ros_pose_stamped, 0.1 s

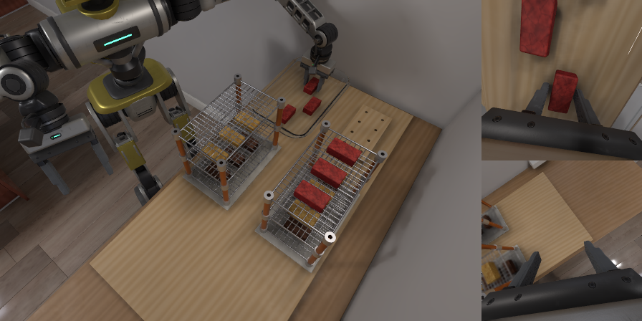R 420 -210 303, 51 -4 -86, -7 -100 1, 80. L 299 576 37, 0 0 -100, -95 -31 0, 46. Base. Camera 840 -101 828, -44 28 -85, 56 83 -1
right_pose: {position: {x: 0.4205, y: -0.2101, z: 0.3029}, orientation: {x: 0.964, y: -0.032, z: 0.263, w: 0.013}}
right_gripper: {position: 0.0803}
left_pose: {position: {x: 0.2988, y: 0.5763, z: 0.0374}, orientation: {x: -0.809, y: 0.588, z: 0.000, w: 0.002}}
left_gripper: {position: 0.0463}
base: {forward: 0.0000, left: 0.0000, turn_left: 0.000}

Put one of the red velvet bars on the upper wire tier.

right_pose: {position: {x: 0.4205, y: -0.2102, z: 0.3030}, orientation: {x: 0.964, y: -0.032, z: 0.263, w: 0.013}}
left_gripper: {position: 0.0433}
